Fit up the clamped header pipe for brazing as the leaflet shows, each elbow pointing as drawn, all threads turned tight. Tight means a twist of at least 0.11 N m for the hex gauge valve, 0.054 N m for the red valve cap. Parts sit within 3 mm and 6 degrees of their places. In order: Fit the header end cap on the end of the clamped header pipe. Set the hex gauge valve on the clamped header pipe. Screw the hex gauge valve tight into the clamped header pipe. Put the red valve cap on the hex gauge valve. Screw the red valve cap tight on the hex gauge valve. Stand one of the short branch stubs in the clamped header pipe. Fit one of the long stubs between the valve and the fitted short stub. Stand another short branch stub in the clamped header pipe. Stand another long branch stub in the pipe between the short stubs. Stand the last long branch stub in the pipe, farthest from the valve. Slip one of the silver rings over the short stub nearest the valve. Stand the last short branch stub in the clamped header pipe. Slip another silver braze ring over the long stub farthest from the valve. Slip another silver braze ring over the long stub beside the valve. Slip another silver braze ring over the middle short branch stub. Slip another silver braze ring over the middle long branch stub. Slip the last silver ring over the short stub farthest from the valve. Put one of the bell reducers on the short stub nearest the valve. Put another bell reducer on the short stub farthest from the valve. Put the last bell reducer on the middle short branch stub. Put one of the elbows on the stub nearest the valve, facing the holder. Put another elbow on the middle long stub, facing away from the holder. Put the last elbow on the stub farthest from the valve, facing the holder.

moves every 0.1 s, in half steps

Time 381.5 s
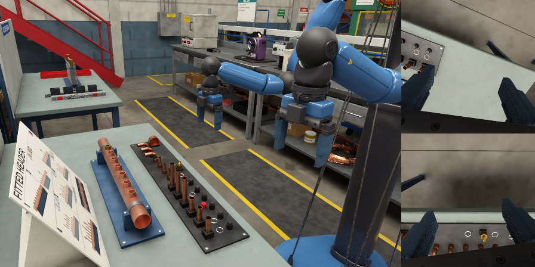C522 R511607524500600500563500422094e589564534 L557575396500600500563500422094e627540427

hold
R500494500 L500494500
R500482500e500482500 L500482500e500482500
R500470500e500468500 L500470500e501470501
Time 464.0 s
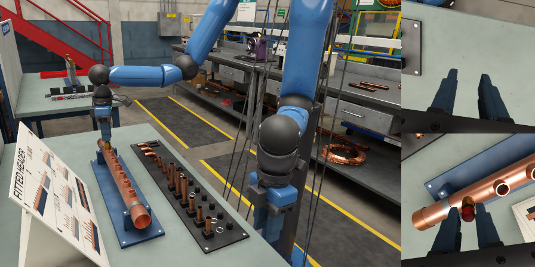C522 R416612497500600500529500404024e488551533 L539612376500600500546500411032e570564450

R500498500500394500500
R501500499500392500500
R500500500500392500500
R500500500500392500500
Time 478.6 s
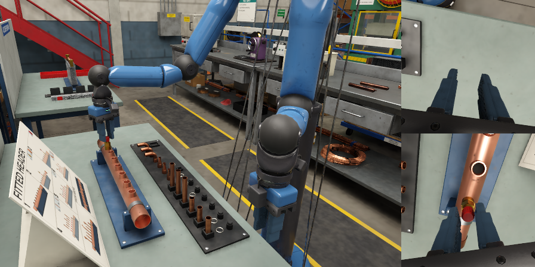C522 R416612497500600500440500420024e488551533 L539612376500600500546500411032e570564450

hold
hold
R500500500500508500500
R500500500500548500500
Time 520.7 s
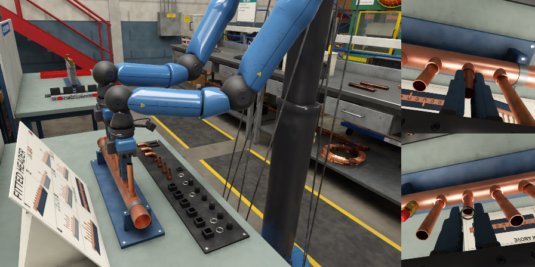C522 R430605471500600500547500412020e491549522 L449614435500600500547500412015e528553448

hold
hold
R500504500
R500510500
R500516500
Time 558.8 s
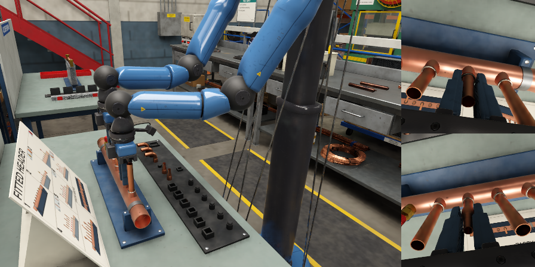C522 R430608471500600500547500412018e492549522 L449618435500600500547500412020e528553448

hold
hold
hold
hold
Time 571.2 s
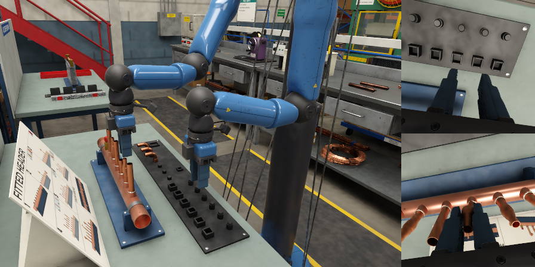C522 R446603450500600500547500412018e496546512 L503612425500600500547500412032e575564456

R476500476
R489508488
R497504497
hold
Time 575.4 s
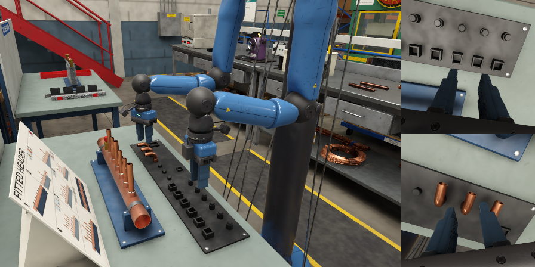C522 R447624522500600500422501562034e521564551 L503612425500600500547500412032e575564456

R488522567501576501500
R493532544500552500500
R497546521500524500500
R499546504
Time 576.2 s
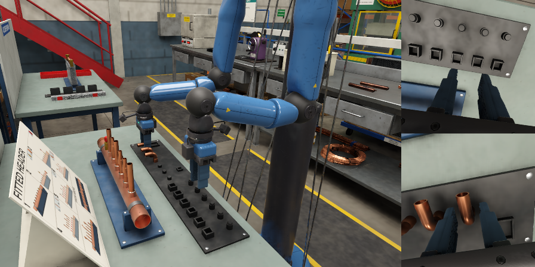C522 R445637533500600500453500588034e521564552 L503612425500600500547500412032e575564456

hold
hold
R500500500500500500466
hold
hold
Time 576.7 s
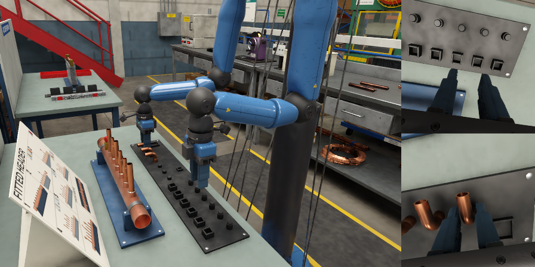C522 R445637533500600500453500588017e521564552 L503612425500600500547500412032e575564456

hold
hold
hold
R500490500
R500474500
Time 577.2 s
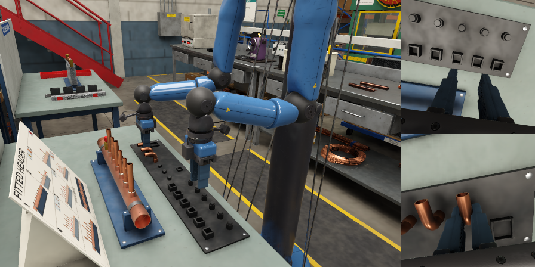C522 R445637533500600500453500588015e521564552 L503612425500600500547500412032e575564456

R497454492500486500500
R492436479500462500500
R487430464500434500500
R480436450500408500500
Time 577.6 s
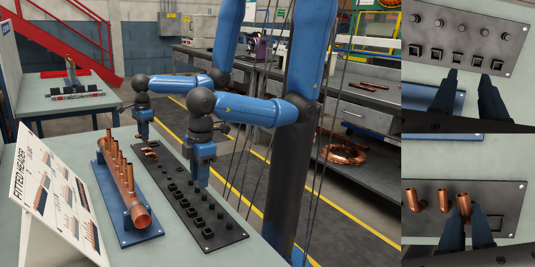C522 R443624528499600500430500571015e520564551 L503612425500600500547500412032e575564456

R474444442501394499500
R474448439501390499500
R475450441500390500500
R477450442499390499500
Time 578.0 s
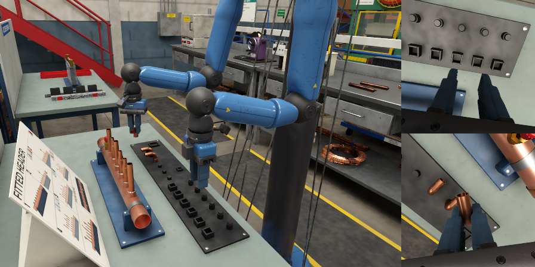C522 R437612515500600501400500496015e511562546 L502612425500600500547500412032e575564456

R477448442499390499500
R475448441500390500500
R475450441500388500500
R475450441500388500500
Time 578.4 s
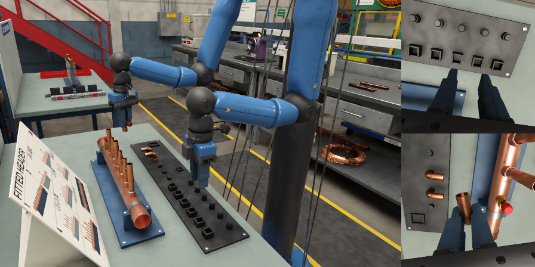C522 R432600502500600500437500422015e501558539 L503612425500600500547500412032e575564456

R475450441500390500500
R477450442500390500500
R478458446499398499500
R480470453499412499500
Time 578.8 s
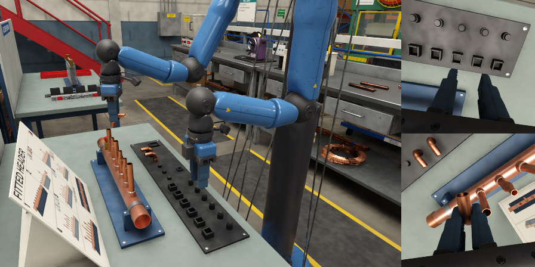C522 R427590489500600500514500401015e492552530 L503612425500600500547500412032e575564456

R487488467499436501500
R493506481499462501500
R497510492500482500500
R500506497500494500500
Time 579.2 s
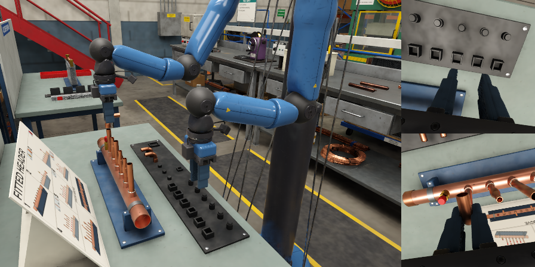C522 R425589484500600500546500411015e489550527 L503612425500600500547500412032e575564456

hold
R501500501
hold
R499500501
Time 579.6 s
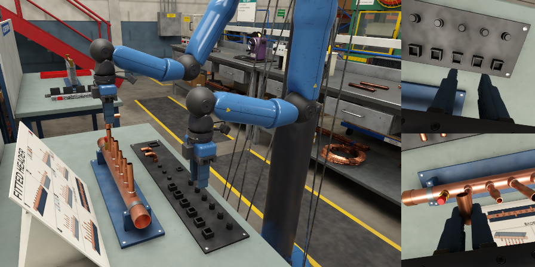C522 R425590484500600500547500412015e490550527 L503612425500600500547500412032e575564456

R499504501
R500508503
R501510501
R500510500
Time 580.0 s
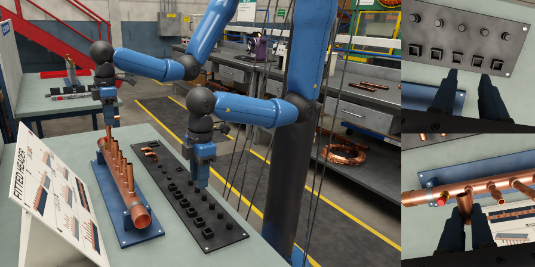C522 R425592484500600500547500412015e490550527 L503612425500600500547500412032e575564456

R501510501499500504500
R501510501498500506500
R503508500496500507500
R501506501
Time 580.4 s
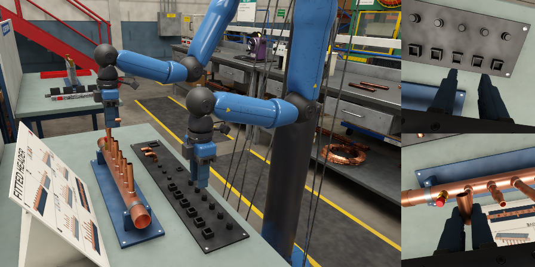C522 R425594484496600498547500412015e492552529 L503612425500600500547500412032e575564456

R501504501
hold
hold
hold
R500498500499500501509
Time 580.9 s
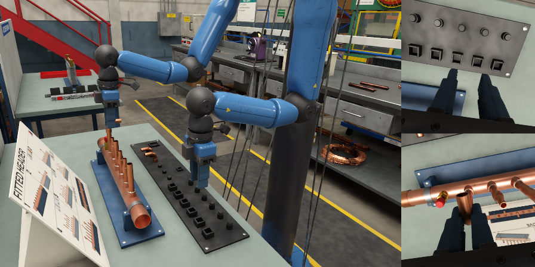C522 R425594484496600498547500412015e493552529 L503612425500600500547500412032e575564456

hold
hold
hold
R499500499
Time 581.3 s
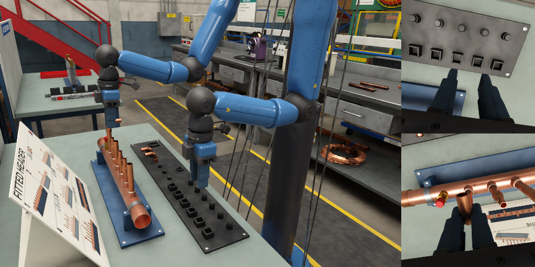C522 R425594484495600497547500412015e493552529 L503612425500600500547500412032e575564456

hold
R500500500500500500509
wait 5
R501500501
hold
hold
hold
R500500500500500500518
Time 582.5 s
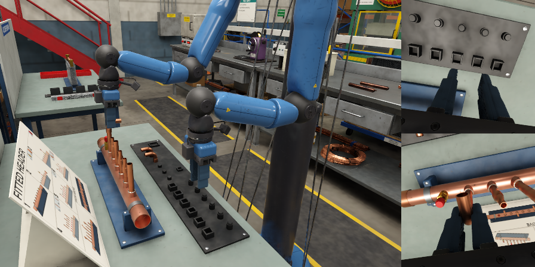C522 R425594484495600497547500412016e493552529 L503612425500600500547500412032e575564456

hold
hold
hold
hold
hold
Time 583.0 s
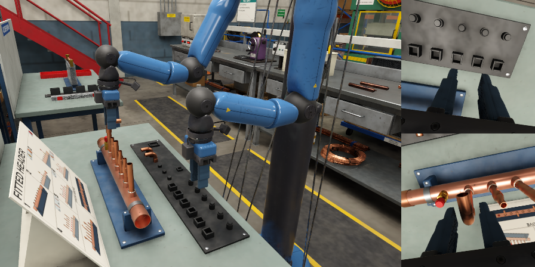C522 R425594484495600497547500412034e493552529 L503612425500600500547500412032e575564456

hold
hold
R501490501
R503476503
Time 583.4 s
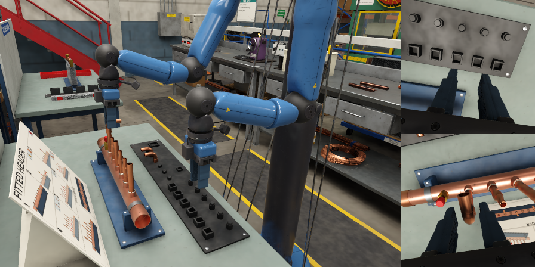C522 R425593485495600497547500412034e493552529 L503612425500600500547500412032e575564456

R515470508
R532474518
R551494527
R566520534
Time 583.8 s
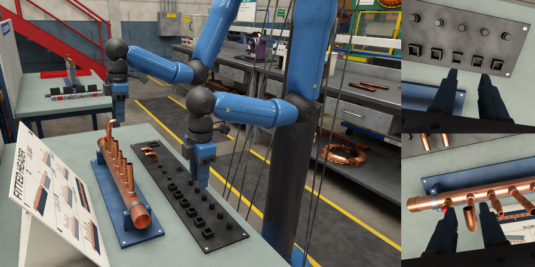C522 R433590489495600497547500412034e498555532 L502612425500600500547500412032e575564456

R569540546501500499500
R561554557503500497500
R548562567
R535568572501500496500
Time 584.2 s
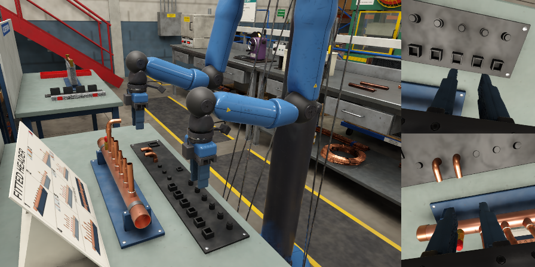C522 R446602502496600498547500412034e513562543 L503612425500600500547500412032e575564456

R527572572501500496500
R521576570503500497500
R515580564503500497500
R509584556
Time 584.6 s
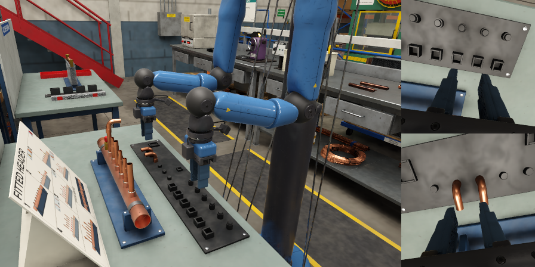C522 R450620517499600499547500412034e522564551 L503612425500600500547500412032e575564456

R508582542501500499500
R504576525
R501560511
R500538503
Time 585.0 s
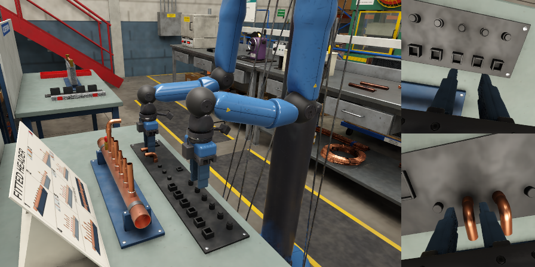C522 R451635522500600500547500412034e524564552 L503612425500600500547500412032e575564456

R500520500
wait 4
R500500500500500500466
hold
hold
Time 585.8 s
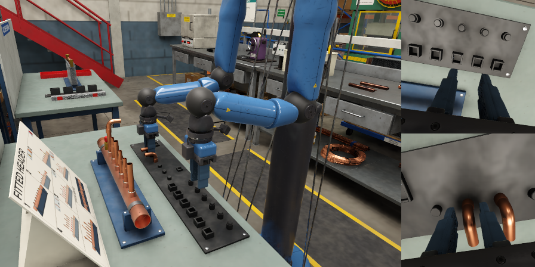C522 R451637522500600500547500412034e524564552 L503612425500600500547500412032e575564456

hold
hold
hold
hold
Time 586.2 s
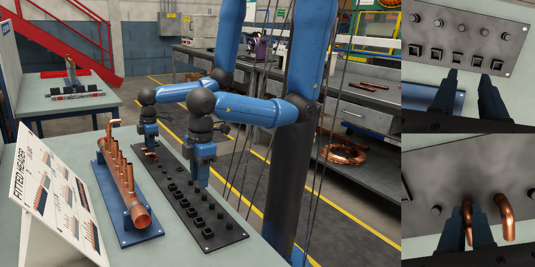C522 R451637522500600500547500412015e524564552 L503612425500600500547500412032e575564456

hold
R500490500
R500474500
R501452487
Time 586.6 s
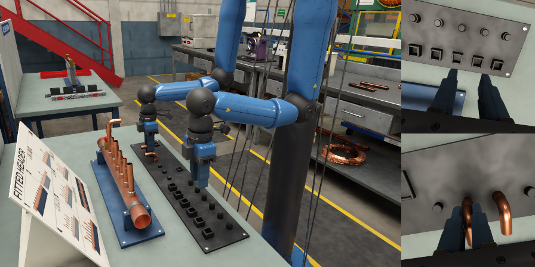C522 R451634522500600500547500412015e524564552 L503612425500600500547500412032e575564456

R499430465
R499422441
R497428422
R495434412
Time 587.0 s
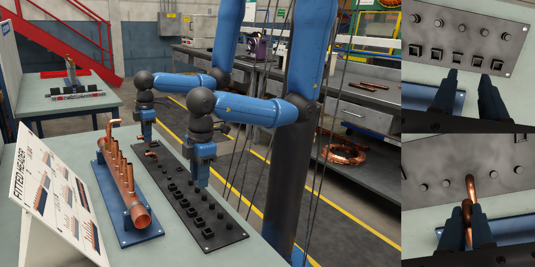C522 R450617508499600500547501412015e521564549 L503612425500600500547500412032e575564456

R495440410
R492442407
R489444407
R486444407
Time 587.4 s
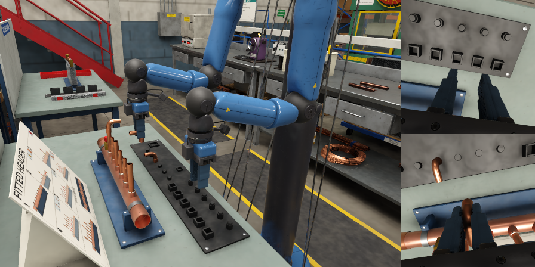C522 R448604487500600500547500412015e510561538 L503612425500600500547500412032e575564456

R482444409
R475444411
R469446411
R463452421
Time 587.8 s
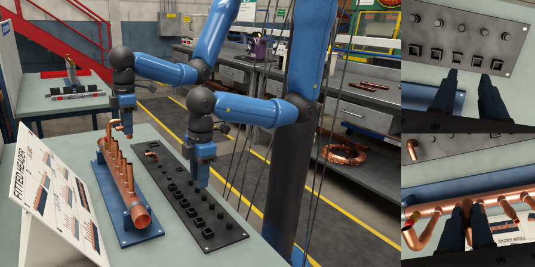C522 R442592467500600500547500412015e499553524 L503612425500600500547500412032e575564456

R458464436
R462482455
R475500477
R488508492
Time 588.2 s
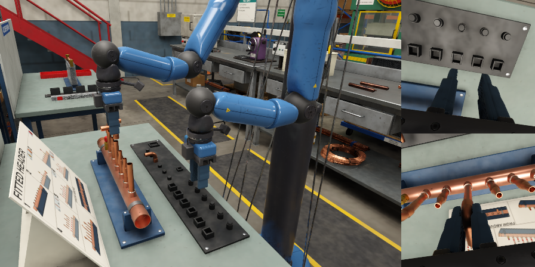C522 R436589459500600500547500412015e491545515 L503612425500600500547500412032e575564456

hold
hold
hold
hold
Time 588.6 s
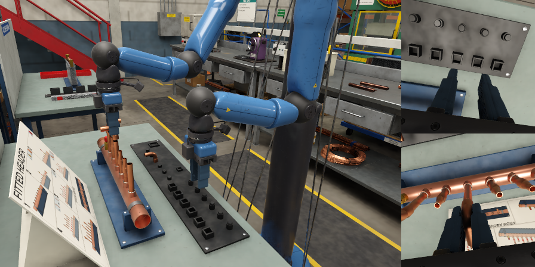C522 R435590459500600500547500412015e491545514 L503612425500600500547500412032e575564456

R500504500
R497508500
R497510500
R500508500
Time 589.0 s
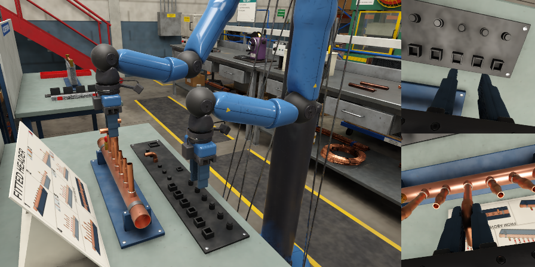C522 R435591458500600500547500412015e491545514 L503612425500600500547500412032e575564456

R501508501501500499500
R500510500503500497500
R499510499502500494500
R499508499502500494500
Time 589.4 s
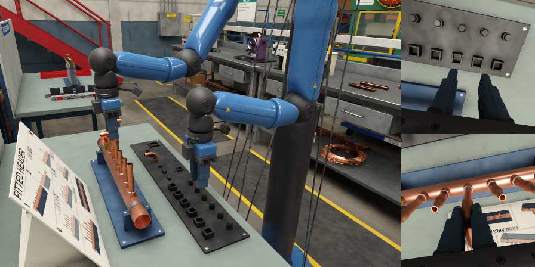C522 R435594458503600502547500412015e490544514 L503612425500600500547500412032e575564456

R499506499502500494500
hold
hold
R500502500500500500509
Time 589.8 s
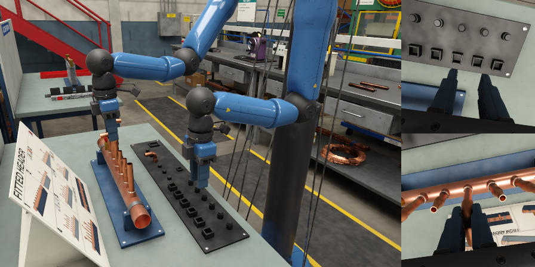C522 R435594458505600503547500412015e488542513 L503612425500600500547500412032e575564456

hold
hold
hold
hold
R500502503500500500509
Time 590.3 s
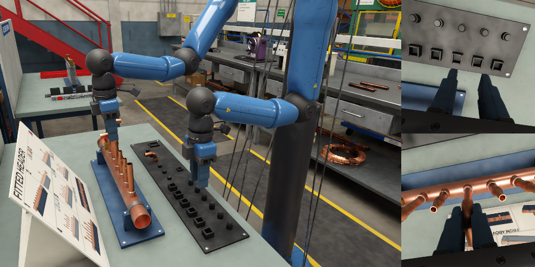C522 R435594458505600503547500412015e488542513 L503612425500600500547500412032e575564456

hold
R500502500
hold
R500500500500500500518
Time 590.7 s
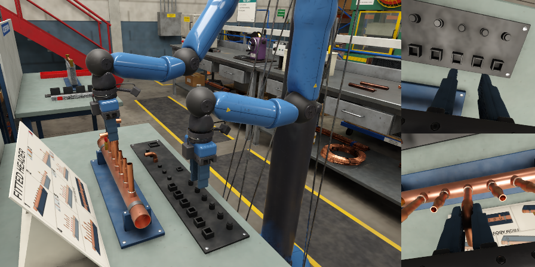C522 R435594458505600503547500412016e488542513 L503612425500600500547500412032e575564456

hold
R500500500
hold
R503500503
R513506506
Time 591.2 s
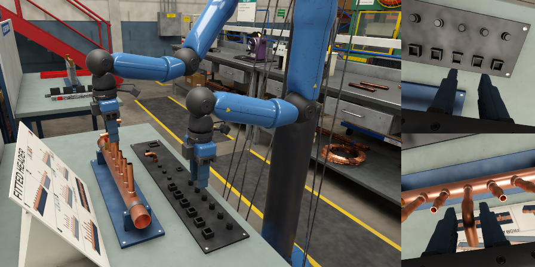C522 R435595458505600503547500412034e488543513 L503612425500600500547500412032e575564456

R528516514
R551530527
R569538540
R570544554
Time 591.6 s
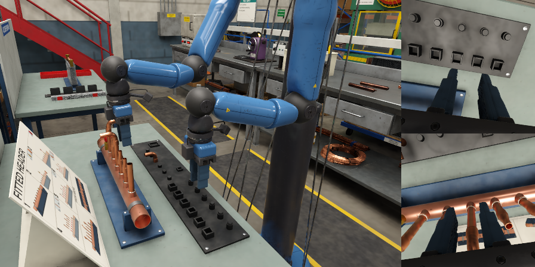C522 R445601464505600503547500412034e497551520 L502612425500600500547500412032e575564456

R558546567499500501500
R541548580
R526548588500500503500
R517548593499500504500
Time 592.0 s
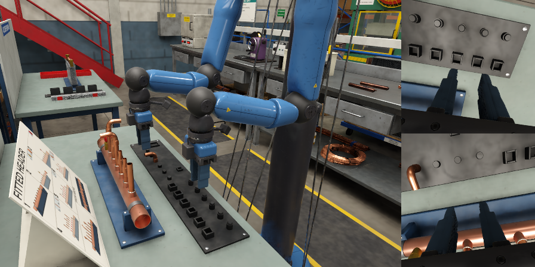C522 R455611481503600502547500412034e510560535 L503612425500600500547500412032e575564456

R510548594
R505546593499500501500
R505546590500500503500
R503546581500500503500
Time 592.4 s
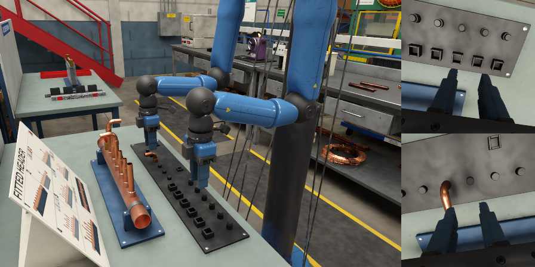C522 R457622502501600501547500412034e521564548 L503612425500600500547500412032e575564456

R501546562500500503500
R499552537
R499554513
R500544503
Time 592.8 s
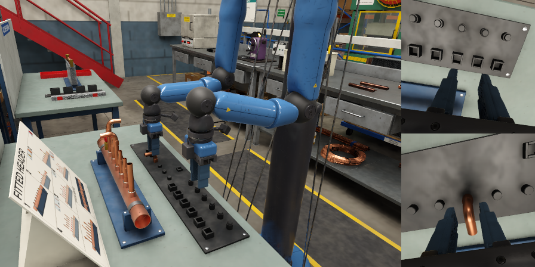C522 R457633511500600501547500412034e525564551 L503612425500600500547500412032e575564456

R500528500
R500512500499500501500
R500502500
hold
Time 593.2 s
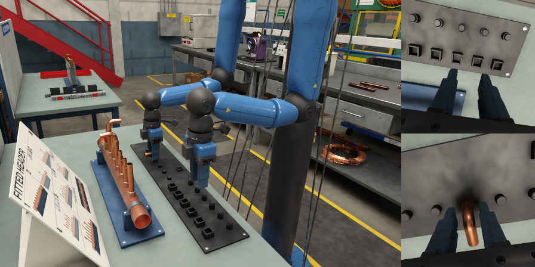C522 R457637511500600500547500412034e525564551 L503612425500600500547500412032e575564456

hold
R500500500500500500466
hold
hold
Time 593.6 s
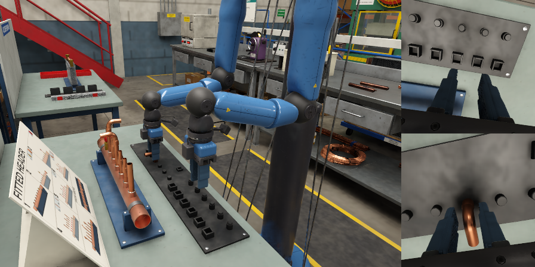C522 R457637511500600500547500412032e525564551 L503612425500600500547500412032e575564456

hold
hold
hold
R500496500
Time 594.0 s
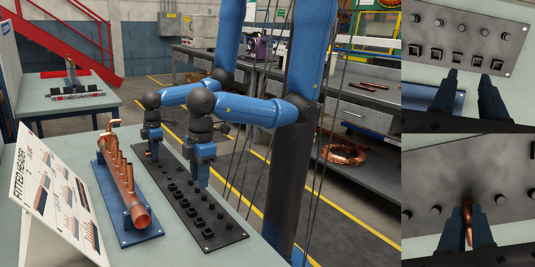C522 R457637511500600500547500412015e525564551 L503612425500600500547500412032e575564456

R500484500
R500468497500498500500
R499452486500486500500
R501444469500468500500
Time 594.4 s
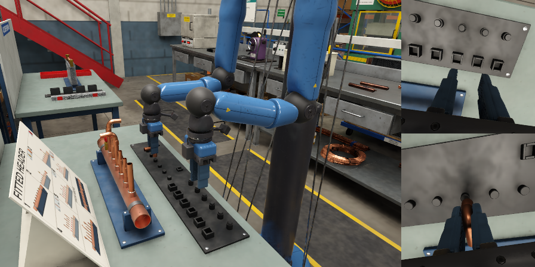C522 R457631510500600500551500414015e525564551 L503612425500600500547500412032e575564456

R501444442500440500500
R500446419501416499500
R499450408501406499500
R499456405500404500500
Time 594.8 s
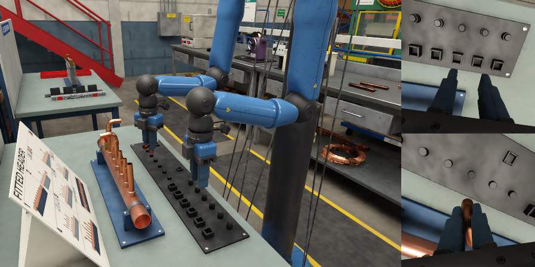C522 R457617491500600501593500464015e518563544 L503612425500600500547500412032e575564456

R502458405499402499500
R502456405499400499500
R500456404500402500500
R502458405500402500500
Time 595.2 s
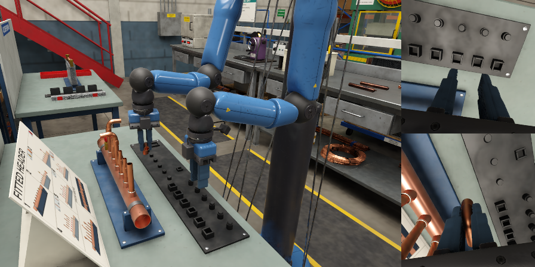C522 R457608469500600501592500539015e510559531 L503612425500600500547500412032e575564456

R500458404499400499500
R499456405499400499500
R500456404499402501500
R502456405499402501500
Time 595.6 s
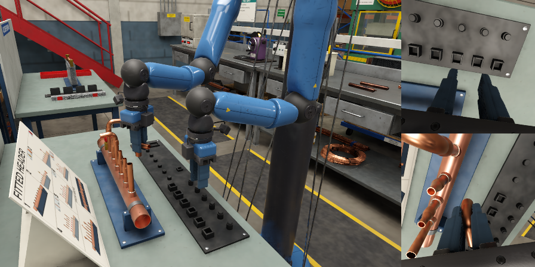C522 R457599448500600501540500592015e503551515 L503612425500600500547500412032e575564456

R500456406499402499500
R500458409499404499500
R501464418499412501500
R500474431499428501500
